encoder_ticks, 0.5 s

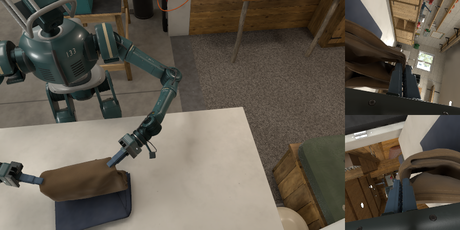R joints 66 54 -69 93 -43 35 27, 570 -128 208, 39 88 -25, -12 -22 -97, 4. L joints 52 51 -52 94 -56 34 33, 573 124 200, 45 -87 -19, 9 -17 98, 4. Torso joints 350. Base. Camera 1024 226 1086, -55 17 -82, 29 96 0
2803,2666,1265,3101,1556,2441,2361,4,2643,2624,1451,3120,1410,2436,2422,4,350,0,0,2048

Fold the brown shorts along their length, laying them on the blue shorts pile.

2801,2658,1268,3085,1559,2450,2351,0,2641,2619,1450,3115,1408,2432,2418,0,350,0,0,2048
